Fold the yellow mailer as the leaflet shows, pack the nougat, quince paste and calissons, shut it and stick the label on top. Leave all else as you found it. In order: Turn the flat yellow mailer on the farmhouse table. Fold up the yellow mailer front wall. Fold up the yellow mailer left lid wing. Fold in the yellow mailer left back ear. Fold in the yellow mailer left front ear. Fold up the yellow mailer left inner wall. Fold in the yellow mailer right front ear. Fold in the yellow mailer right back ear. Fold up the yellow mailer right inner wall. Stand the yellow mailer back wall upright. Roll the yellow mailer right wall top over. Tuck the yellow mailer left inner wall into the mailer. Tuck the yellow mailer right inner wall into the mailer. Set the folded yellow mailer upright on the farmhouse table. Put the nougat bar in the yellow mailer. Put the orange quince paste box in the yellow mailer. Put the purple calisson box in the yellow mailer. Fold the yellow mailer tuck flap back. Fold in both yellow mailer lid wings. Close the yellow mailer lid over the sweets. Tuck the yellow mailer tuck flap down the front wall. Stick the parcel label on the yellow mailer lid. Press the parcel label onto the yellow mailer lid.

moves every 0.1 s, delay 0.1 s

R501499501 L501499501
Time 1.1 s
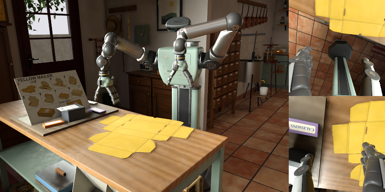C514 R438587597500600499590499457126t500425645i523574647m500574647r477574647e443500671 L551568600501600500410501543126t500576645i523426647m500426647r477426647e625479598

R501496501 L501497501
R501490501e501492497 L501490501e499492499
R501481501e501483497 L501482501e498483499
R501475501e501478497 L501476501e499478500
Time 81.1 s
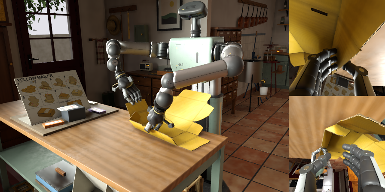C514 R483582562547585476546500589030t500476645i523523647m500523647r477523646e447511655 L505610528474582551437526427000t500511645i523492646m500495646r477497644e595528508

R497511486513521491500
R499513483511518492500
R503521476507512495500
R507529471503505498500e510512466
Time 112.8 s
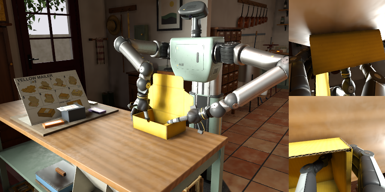C514 R490614568490599510429486569025t500479644i523522646m500522646r477522646e465507614 L540606546422541547442479422107t500564644i523437646m500439647r477441647e660533514

R497500503493500492500t500514495i500491498m500492498r500492498
R496500504493500492500t500515494m500492498r500492498
R496500505493500492500t500517494i500492498
R496500504494500493500t500518493i500492498
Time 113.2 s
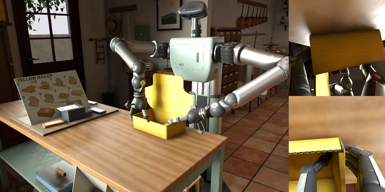C514 R489614569501600499428501570021t500479644i523518646m500518645r477518645e458508625 L540606546422541547442479422107t500564644i523437646m500439647r477441647e660533514

R496501504496500495500t500519492m500493498r500493498
R497501504497500497500t500521491i500493498
Rt500522491i500493498m500493499
R498500502t500521491i500493498r500494499
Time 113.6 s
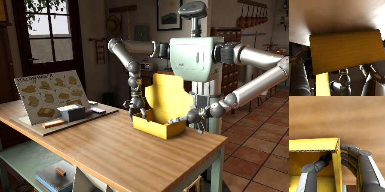C514 R489614569507600493428510569018t500481644i523516645m500516645r477516645e453509633 L540606546422541547442479422107t500564644i523437646m500439647r477441647e660533513

R499501501501500501500t500520491i500492498m500493499r500493499
R499501501502500501500t500519491i500491498m500492498r500492498
Ri500490498m500491498r500492498
Ri500490497m500490497r500491497
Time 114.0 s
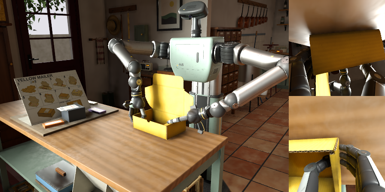C514 R488614570506600494428509569005t500490641i523513645m500513645r477513645e454509633 L540606546422541547442479422107t500564644i523437646m500439647r477441647e660533514

Rt500514493
hold
Rt500515493 L504506498t500496502i500504501
L510496495t500498502i500502501m500500501r500498500
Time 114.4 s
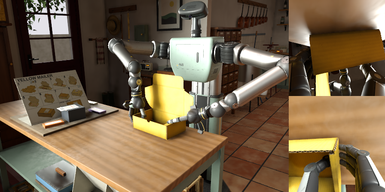C514 R488614570506600494429508569004t500490642i523512645m500512645r477512645e454509632 L540606546422541547442479422107t500564644i523437646m500439647r477441647e660533514

L517486490t500501501i500499501m500497500r500496500
L524479485t500502500i500497500m500496500r500495499
L528477482502500498500
L530478477t500502500
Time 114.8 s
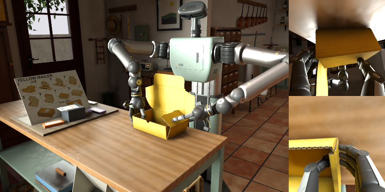C514 R488614570506600495428508569004t500489642i523511645m500511645r477511645e454509632 L547600540423542548442483421110t500565645i523436647m500437647r477437647e667529517

L532479473r500499500
L533479471
L528482476
L514491488
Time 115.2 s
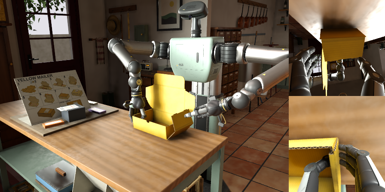C514 R488614570506600495428508569004t500489642i523511645m500511645r477511645e454509633 L561590527423542548442484420113t500567645i523435647m500436647r477435646e679525526

L503497498
hold
hold
L500500501
L500499501499501500500t500498500i500501500m500501500r500501500
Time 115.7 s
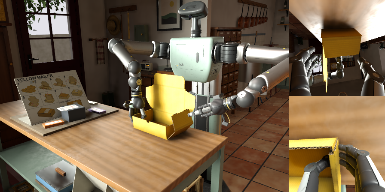C514 R488614570506600494428508569004t500489642i523511645m500511645r477511645e454509633 L563589526423542548441484421113t500567645i523435647m500436647r477435647e681525527

L499493499492507503500t500495500i500505500m500504500r500505500
L497486496483514507500t500492500i500508500m500507500r500508500
L497483495479518509500t500490500i500510500m500510500r500510500
L497481495478519509500t500491500i500511500m500511500r500511500
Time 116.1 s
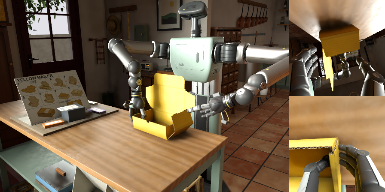C514 R488614570506600495428508569004t500489642i523511645m500511645r477511645e454509633 L562585524427545552432467434103t500561645i523441647m500441647r477441647e680524526

L497481495478519508500t500493500i500511500m500511500r500512500
L497481496478519508500t500494500i500512500m500511500r500512500
L497481496478520509500t500494500i500512500m500512500r500512500e485489488
L497481496478520509500t500493500i500512500m500512500r500512500
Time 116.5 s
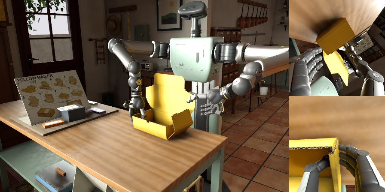C514 R488614570506600495428508569004t500489642i523511645m500511645r477511645e454509633 L561578521436553556425441471082t500554645i523454647m500454647r477455646e675522522

L496481495478520509500t500492499i500511500m500511500r500511500
L497482496478519509500t500491499i500505500m500505500r500505500
L497481496478519509500t500490500i500504500m500504500r500504500
L496482497478519509500t500490500
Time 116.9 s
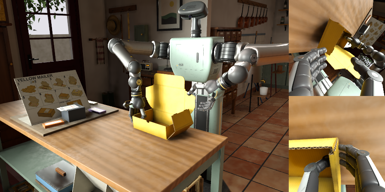C514 R488614570506600495428508569004t500489642i523511645m500511645r477511645e454509633 L560570519444562555433427515063t500545645i523465647m500465647r477465647e669517518

L490486504482517508500t500499500i500501500m500501500r500501500
L484491513487514508500t500492499i500506499m500506499r500506499
L473500524494510508500t500498500i500501500m500501500r500501500
L463508535502506507500t500495500
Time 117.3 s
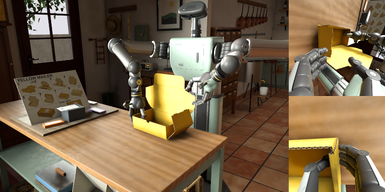C514 R488614570506600495428508569004t500489642i523511645m500511645r477511645e454509633 L555565521448568552451426546053t500539645i523468646m500468646r477468646e664513515

L457512542506504507500t500494500i500501500m500502500r500501500e477504487
L455513545507503507500t500498500i500499500m500499500r500499500
L455513545507502507500t500499500
L456514545507502507500
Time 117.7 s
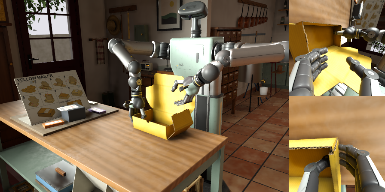C514 R488614570506600495428508569004t500489642i523511645m500511645r477511645e454509633 L537571540446558561461419543048t500534645i523468646m500468647r477468646e654515510

L456514546507502507500
L456515546507501506500
Rt500516492i500491497m500490496r500493498 L458516547505501505500e453518491
L460518549504500503500
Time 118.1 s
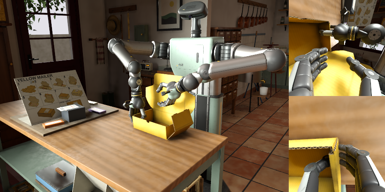C514 R488614570506600495428508569004t500489642i523511645m500511645r477511645e454509633 L518577560444547568471412536050t500534645i523467646m500467647r477468646e637523505

L463519550
L466521550
L472520538
L480520524
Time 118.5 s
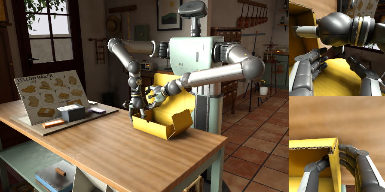C514 R488614570506600494428508569004t500489642i523511645m500511645r477511645e454509632 L503585581444544570472410534050t500534645i523467646m500467647r477468646e615531505

L489514513
hold
hold
hold
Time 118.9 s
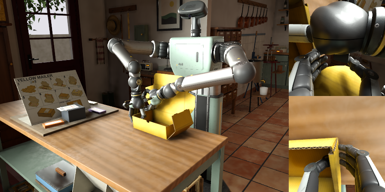C514 R488614570506600494428508569004t500489642i523511645m500511645r477511645e454509632 L499590586443544569472410534050t500534645i523467646m500467647r477468646e607536507

L499505501
L497509502500499500500
L499509502
L500508500500499500500
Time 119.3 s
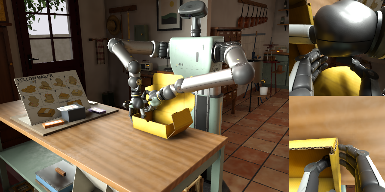C514 R488614570506600495428508569004t500489642i523511645m500511645r477511645e454509632 L498592586442544569472410534048t500534645i523469646m500469646r477468646e606537507

L501509499
L501509499i500495501m500495501r500496501
L501509499i500492501m500493501
Li500490501m500491501r500493501
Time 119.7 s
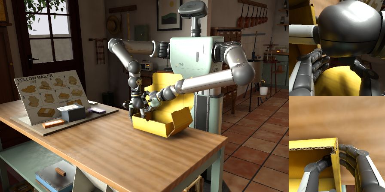C514 R488614570506600494428508569004t500489642i523511645m500511645r477512645e454509632 L498593586442544569472410534044t500534645i523473646m500473646r477472646e607538507

Li500489501m500490501r500491501
Li500488502m500489501r500490502
Rt500514494m500491497r500493498 Li500486502m500488501r500489502
Rt500510496i500494498m500493498r500495499 L501510499i500485502m500487501r500489502
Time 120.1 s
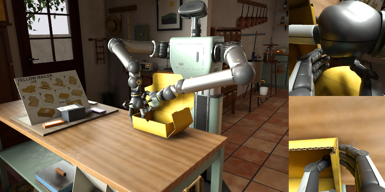C514 R488614570506600494428508569004t500489642i523511645m500511645r477512645e454509632 L498593586442544569472410534045t500534645i523473646m500472646r477472646e607538507

Rt500507497i500495498m500495498r500497499 L501513499i500485501m500487501r500488501e500504500
Rt500506498i500496499 Li500485501m500486501r500488501e499503500
Rt500505498i500497500m500497499r500499500 Li500484501m500485501r500487501
Rt500504498i500498500 Li500483501m500484501r500486501
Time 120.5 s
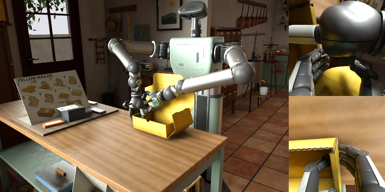C514 R488614570506600494429508569005t500488643i523511645m500511645r477512645e454509633 L498593586442544569472410534046t500534645i523472646m500471646r477471646e606537507

Rt500504499m500498500 Li500482501r500486501
Ri500498500r500499500 Li500481501m500483502r500485501
Rt500503499 Lr500485501
Rt500504499m500497499 Li500481500m500483501r500485501
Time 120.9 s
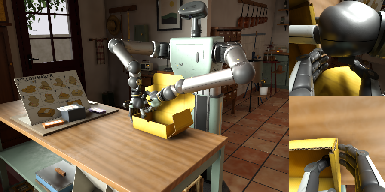C514 R488614570506600494428508569006t500488644i523512646m500512645r477512646e454509633 L498593586442544568472410534047t500534645i523470647m500469646r477469646e606537507

Ri500497499r500498500 Li500481500m500483501r500485501
hold
Li500481500m500483501r500485501
Rt500507497i500496499m500495499r500497499 L501512498t500501500i500480499m500482500r500484500
Rt500514493i500492497m500492497r500493497 L503503494t500502500i500479499m500481500r500483500
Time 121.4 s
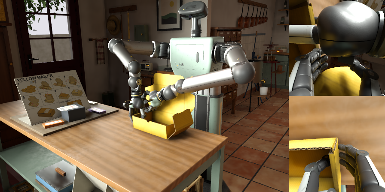C514 R488614570506600494429508569006t500488644i523512646m500512645r477512646e454509633 L498593586442544568472410534049t500534645i523468647m500468647r477468647e606537507

Rt500520490i500489496m500489496r500490496 L504493489i500479499m500481500r500483500
L506484486500499500500
Rm500489496 L507478487i500490499m500491499
Rt500519490 L511480483499499499500i500506500m500507499r500508500
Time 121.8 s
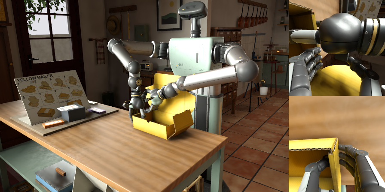C514 R488614570507600495428509569004t500489644i523511645m500511645r477511646e454509633 L500588581442545568471411534068t500536645i523449646m500450647r477452647e610534506

Ri500489496 L514487478498499498500i500515501m500513500r500513500
L515491476498499498500i500515501m500514500
L515492475498499498500i500510500
L515492475498498498500i500505500r500503500
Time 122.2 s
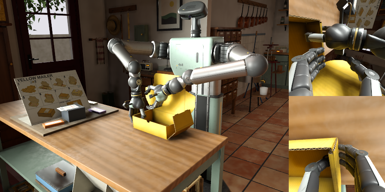C514 R488614570506600495428508569004t500489644i523511646m500511645r477511646e454509633 L505583571442548565468412536057t500536645i523461647m500462647r477463647e618528504

L515493475497498498500
L516493474497499497500
L516493475497499497500i500501500e516487500
L515493475498498497500e515487502
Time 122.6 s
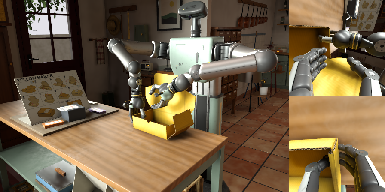C514 R488614570506600495428508569004t500489644i523511646m500511645r477511646e454509633 L512579559442553562464415539054t500536645i523464647m500465647r477464647e627524504

L515493475498498498500
L516493475497499498500
L516493475497499498500
L516495476498499498500
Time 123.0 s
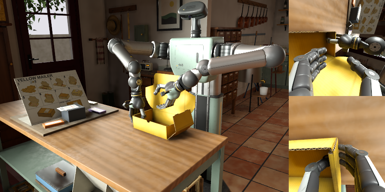C514 R488614570506600495428508569004t500489644i523511646m500511645r477511646e454509633 L518577547442557558460418541054t500536645i523465647m500465647r477464647e635519505

L518498477499499498500
L518498477499499499500
L518498477499499500500
L520501478500499500500
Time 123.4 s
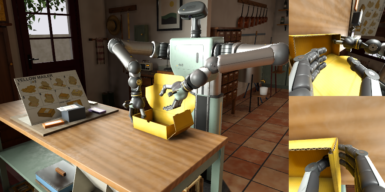C514 R488614570506600495428508569004t500489644i523511646m500511645r477511646e454509633 L525575536442559556458419542054t500536645i523465647m500465647r477464647e643517507

L521503479501499501500
L521504480501500501500
L522505479501500501500
L522506479502500502500e511500504
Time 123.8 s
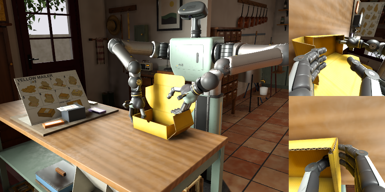C514 R488614570506600495428508569004t500489644i523511646m500511645r477511646e454509633 L534577526441558556459418540054t500536645i523465647m500465647r477464647e650518509

L523507480502500502500
L523506481502500502500
L522506481502500502500
L522507480502500502500
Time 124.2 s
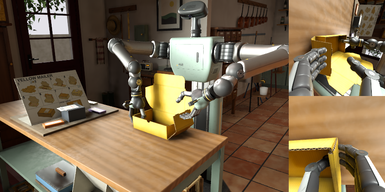C514 R488614570506600495428508569004t500489644i523510646m500511645r477511646e454509633 L544580516439553558461416537054t500536645i523465647m500465647r477464647e656519511

L522507481502500502500
L522507482502501503500
L522509482502501503500
L518521484504500504500
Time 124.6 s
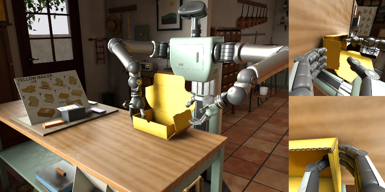C514 R488614570506600495428508569004t500489644i523510646m500511645r477511646e454509633 L554583507437549560465413534054t500536645i523465647m500465647r477464647e659520512

L513533488506500506500
L505537496506500507500
L497533504505500506500
L495531507504500505500
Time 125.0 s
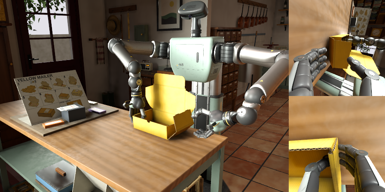C514 R488614570506600495428508569004t500489644i523510646m500511645r477511646e454509633 L558597503433538564473407526054t500536645i523465647m500465647r477464647e656526511

L494527506504499505500
L497517504
hold
L500499502
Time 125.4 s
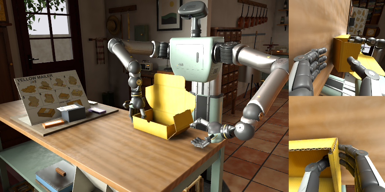C514 R488614570506600495428508569004t500489644i523510646m500511645r477511646e454509633 L556606505431531566478405521054t500536645i523465647m500465647r477464647e652534510

hold
hold
hold
L489499511
L479499522
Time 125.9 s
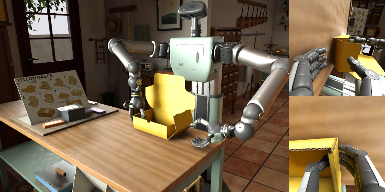C514 R488614570506600495428508569004t500489644i523510646m500511645r477511646e454509633 L556606505431531565478405521054t500536645i523465647m500465647r477464647e653534511

L474499526
L474499525
L475497524498500498500
L477494523495500495500
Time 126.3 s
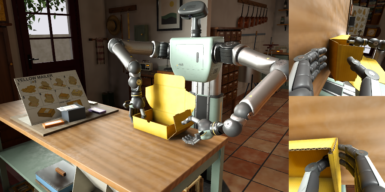C514 R488614570506600495428508569004t500489644i523510646m500511645r477511646e454509633 L546606515431531566478405522054t500536645i523465647m500465647r477464647e651536510

L478491521490500489500
L480490519486500485500e488476493
L483491517484499483500e485474492
L486493514484499482500e480480492
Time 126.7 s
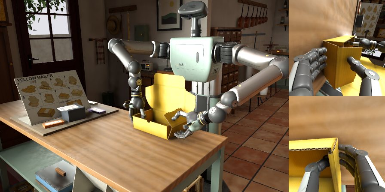C514 R488614570506600495428508569004t500489644i523510646m500511645r477511646e454509633 L537604524437549560465413534054t500537645i523465647m500465647r477464647e648530508

L487496513484500482500e471480490
L487498513484500482500e463478491
L487502513484500482500e456481492
L488505512485500483500
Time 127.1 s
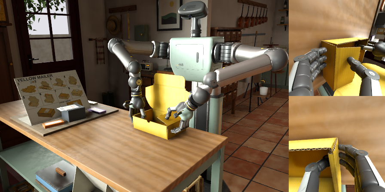C514 R488614570506600495428508569004t500489644i523510646m500511645r477511646e454509632 L532603529453577544445436553054t500536645i523465647m500465647r477464647e637521505

L492513508490500488500
Rt500520489i500489495m500490496r500491497 L495518506494500493500
L499514504
Lr500502500
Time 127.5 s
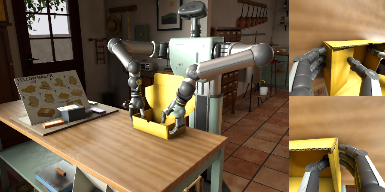C514 R488614570506600495428508569004t500489644i523510646m500511645r477511646e454509633 L529607531468590530435456562055t500536645i523464647m500464647r477464647e622517504

L500502503500500500500t500500501m500502500
L499502503i500502500
Lr500502500
L499502502500500499500t500496499m500503499r500503499
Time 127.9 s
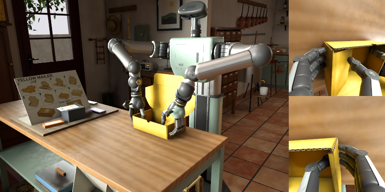C514 R488614570506600495429508569004t500489643i523511646m500511645r477511646e454509633 L529609531469591528434458563056t500537645i523464647m500464647r477464647e621518504

L499505503496500494500t500493499i500503500
L499508503491500489500m500503500
L499508503489500487500i500504499m500503500r500503500
L499508502488500487500t500496499i500504499m500504500r500504500
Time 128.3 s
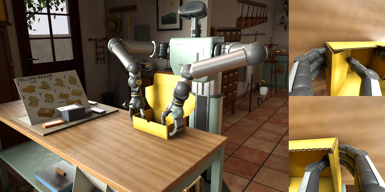C514 R488614570506600495429508569004t500489643i523511646m500511645r477511646e454509633 L529611531477595521431469566050t500534645i523465647m500466646r477466646e614515504

L500509502488500486500t500496500i500504500m500504500r500504500
L501508502488500486500i500503500
L500507502489500487500t500496500m500503500r500503500
L500505502489500488500t500496500i500503500r500503500e455488518
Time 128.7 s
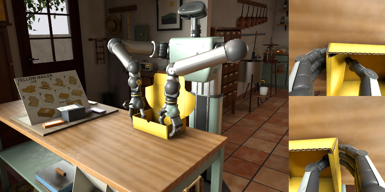C514 R488614570506600495428508569004t500489643i523511646m500511645r477511646e454509633 L529614531496600503428496569044t500531644i523469646m500469646r477469646e595512509

L500504502491500490500t500496500m500503500r500503500e460486519
L500502502493499492500t500496500i500503500r500503500e468491517
L501501501496499496500t500496500i500504500m500504500r500504500
Lt500495499i500505499m500505499r500505499
